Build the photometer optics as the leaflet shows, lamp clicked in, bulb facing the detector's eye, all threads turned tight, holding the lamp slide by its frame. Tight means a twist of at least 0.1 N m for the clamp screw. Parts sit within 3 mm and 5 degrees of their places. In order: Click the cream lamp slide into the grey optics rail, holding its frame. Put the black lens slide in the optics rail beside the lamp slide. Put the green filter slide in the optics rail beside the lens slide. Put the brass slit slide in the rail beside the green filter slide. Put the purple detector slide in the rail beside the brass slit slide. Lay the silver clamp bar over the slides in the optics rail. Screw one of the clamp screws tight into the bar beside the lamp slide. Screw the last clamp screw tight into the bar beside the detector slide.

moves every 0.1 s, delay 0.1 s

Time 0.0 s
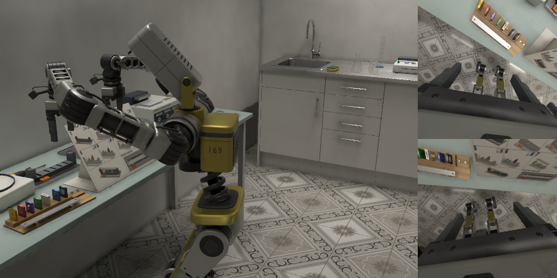C519 R414636705500600500518500598110e458593761 L383632640500600500518500598110e416590577

hold
R500497500 L500498500
R500491500e500491500 L500491500e500491500
R500483500e500482500 L500482500e500482500
R500476500e500477500 L500476500e500477500
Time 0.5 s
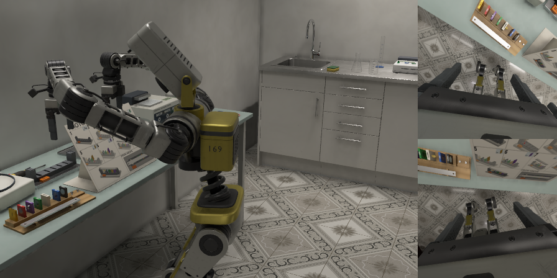C519 R414633705500600500518500598110e458592761 L383629640500600500518500598110e416588577

R500473500e500476499 L500473500e501476501
R500475500e500477499 L500475500e501477501
R500478500e500479500 L500478500e500479500
R500481500e500480500 L500481500e499480500
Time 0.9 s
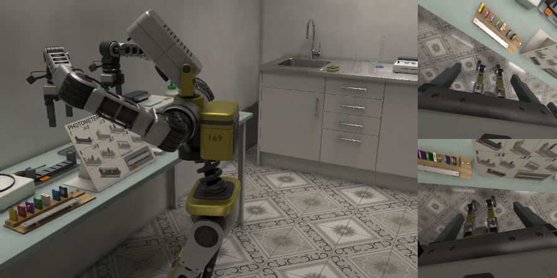C519 R414622705500600500518500598110e458582761 L383618640500600500518500598110e416578577

R500482500e500480500 L500482500e500480499
R500486500e500482501 L500486500e499482499
R500493500e500489501 Le499489499
L500499500
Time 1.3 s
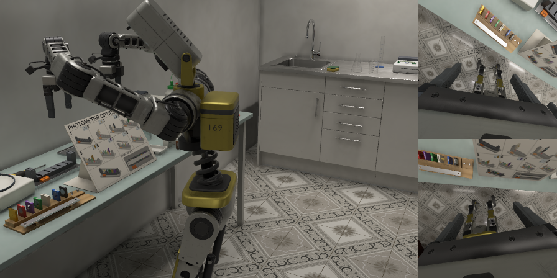C519 R414615705500600500518500598110e458573761 L383611640500600500518500598110e416570577

hold
R500499500
hold
hold
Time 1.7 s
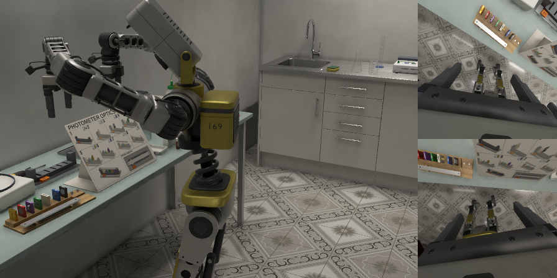C519 R414615705500600500518500598110e458572761 L383611640500600500518500598110e416569577

B501500504
B502500511
B503500520
B504500528
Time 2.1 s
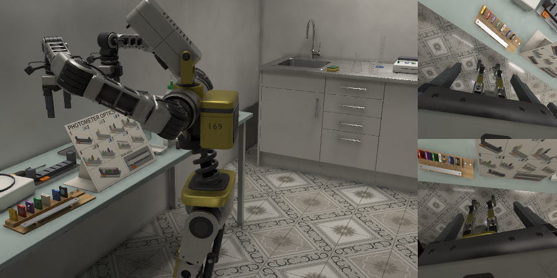C519 R412615703500600500516500599110e456572760 L383611638500600500516500599110e416569576

L500500499 B505500536
R499500499 B506500543
L500500499 B508501550
L500500499 B509501557
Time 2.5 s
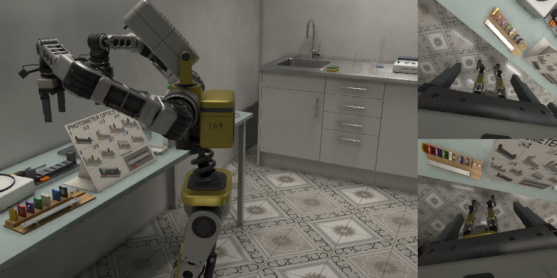C519 R405615693500600500505500600110e443572756 L383611625500600500505500600110e422569568

B510501563
B510500568
B511500572
B511501576
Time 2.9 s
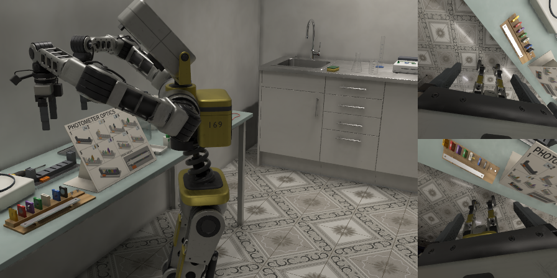C519 R394615675500600500486500599110e420572744 L386611603500600500486500599110e435569555

R500500499 L500500499 B512501580
B513501583
B513501584
B513501585
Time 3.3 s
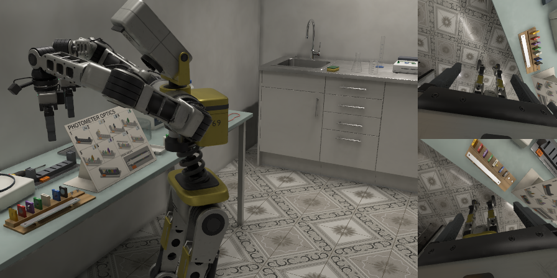C519 R386615649500600500463500593110e396572723 L395611578500600500463500593110e454569543

B513501585
B512501584
B512501582
B512501579
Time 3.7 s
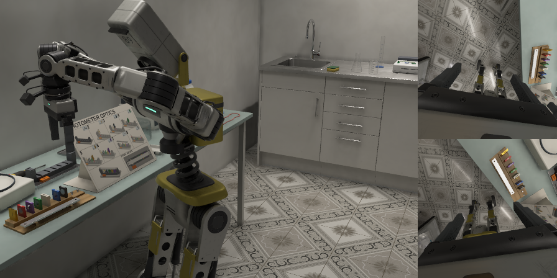C519 R384615621500600500441500580110e375572695 L411611554500600500441500581110e476569536

B512501576
B511501572
B510500568
B509500563
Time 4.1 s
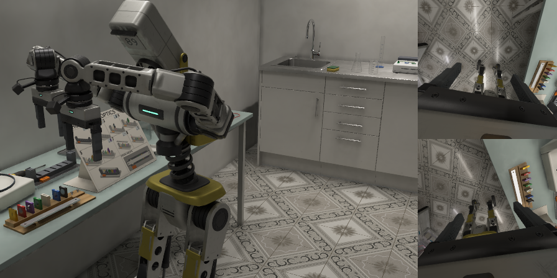C519 R389615597500600500424500565110e363572666 L429611538500600500425500566110e498569534

B509500556
B508501549
L499500500 B507501543
R500500501 B505500536
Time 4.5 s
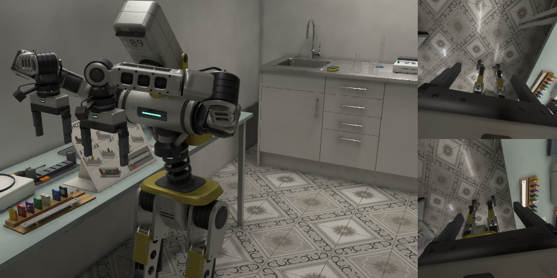C519 R395615580500600500415500552110e359572643 L445611528500600500415500553110e514569536

B504500528
L499500501 B503500519
R499500501 B502500511
L499500500 B498500504
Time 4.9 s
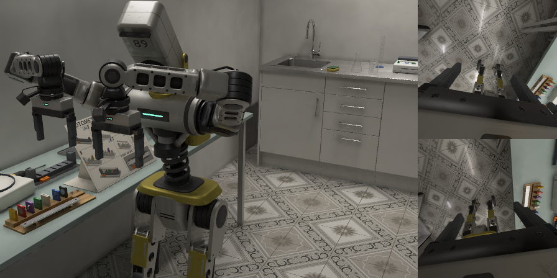C519 R399615573500600500411500546110e358572632 L452611525500600500411500546110e522569538

B487500500
R500499501 B472500499
B457500499
B448500500
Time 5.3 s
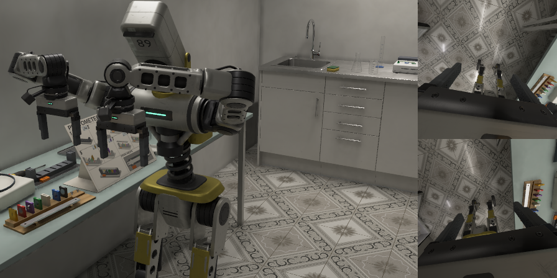C519 R402615579500600500411500546110e360572636 L456612531500600501411500546110e525569543

L501499502 B444500500
B447500500
B456500500
B469500500
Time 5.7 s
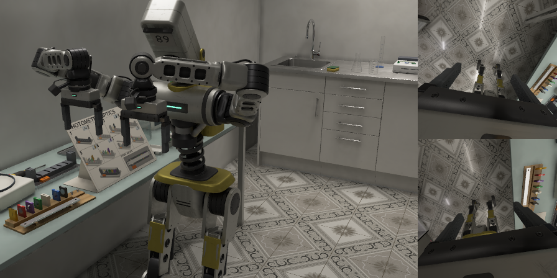C519 R413615601500600500411500546110e371572656 L466611552500600500411500546110e535569563

B486500500
hold
hold
B499500500
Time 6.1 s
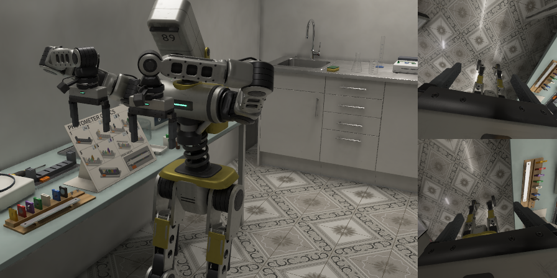C519 R415615605500600500411500546110e374572663 L469611557500600500411500546110e539569570

R502499501
R505499502500500498500
R507501499501499496500
R509502498501499495500
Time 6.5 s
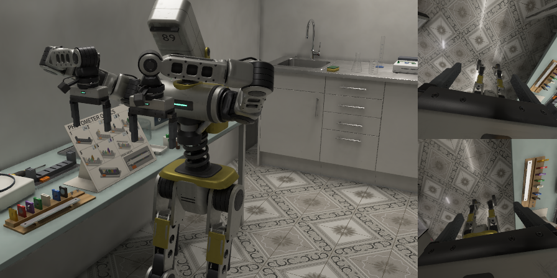C519 R417615606502600500411501546110e375572663 L469611558500600500411500546110e539569570

R514500499501499494500
R518499500502498492500e499508492
R520499500503498490500e499510490
R522499500503498488500e499511490
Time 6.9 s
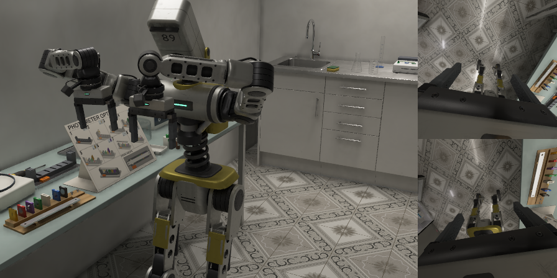C519 R423615605512599503410510543110e375574661 L469611558500600500411500546110e539569570

R525497500503498487500e499511490
R528496501504498485500e499512490
R530493501505498483500e499514489
R532490501505498481500e499517488
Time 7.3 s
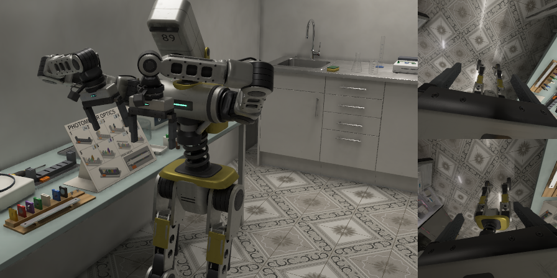C519 R434614605532595508413525542110e374579657 L469611557500600500411500546110e539569570

R532487502506498480500e500519487
R532483504507498478500e500521487
R532478504508498476500e500522488
R529474504508498475500e501524487
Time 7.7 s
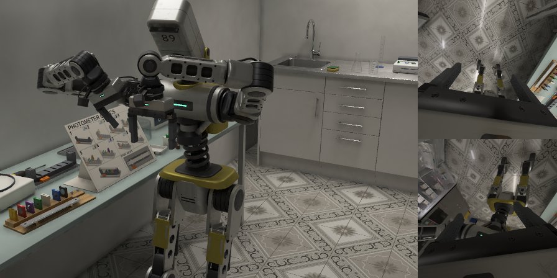C519 R448607606558579517423547543110e374587651 L469611557500600500411500546110e539569570

R526469504509498473500e502527487
R522463503511498471500e503529487
R515459502512498470500e504530488
R507455501513498468500e504533490
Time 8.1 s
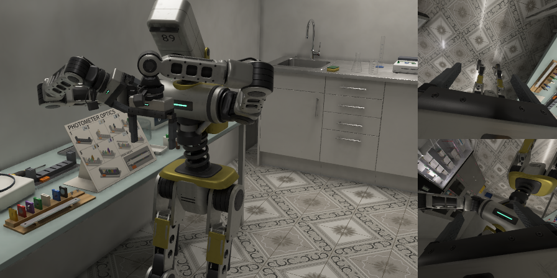C519 R458593608584547528445568549110e375597646 L469611557500600500411500546110e539569570

R498452498514498466500e505537492
R487449495515498465500e507539493
R474450492516498464500e508539495
R461452489517497462500e510541497
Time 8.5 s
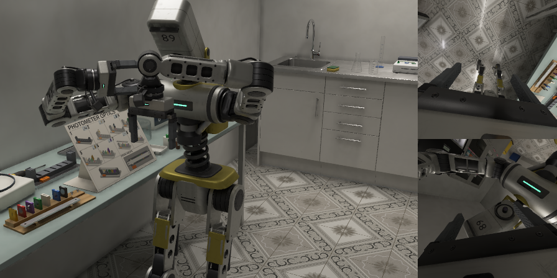C519 R456572607593495535480575563110e377612642 L469611557500600500411500546110e539569570

R446456486517496459500e514544497
R431463483515493457500e521546495
R424475485509489456500e530543489
R435490491500487461500e538534481
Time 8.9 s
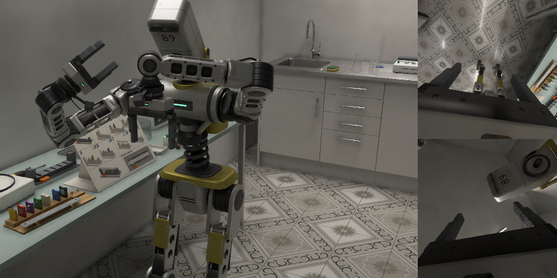C519 R431555601569437535516560578110e383630640 L469611557500600500411500546110e539569570

R459501497491487469500e542521475
R484507502484488477500e545508471
R500509505480488481500e547499469
R506511508478485484500e548492470
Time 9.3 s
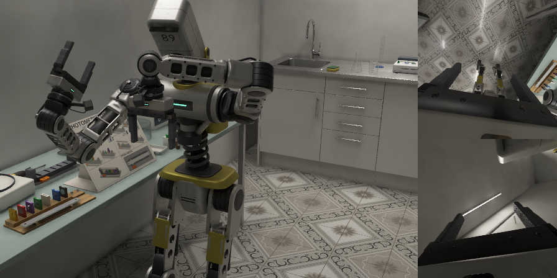C519 R416556600530422555528562573110e399640631 L469611557500600500411500546110e539569570

R499512514477478487500e547488474
R482511521476470494500e537486481
R465510524478469504500e520489489
R455509525480472512500e504493495
